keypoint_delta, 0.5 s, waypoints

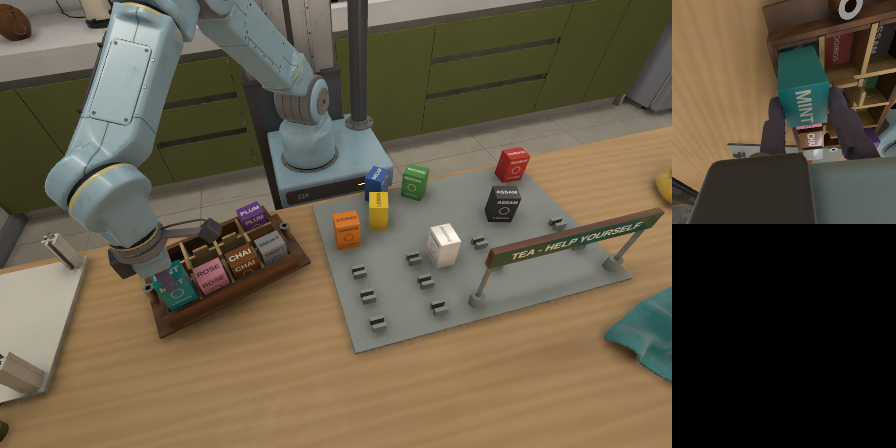R -288 440 307, -1 100 1, -52 -1 86, 37. Base. Camera 555, -4 72 69, 100 6 0

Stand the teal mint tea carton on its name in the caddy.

R500534500498500503503500496
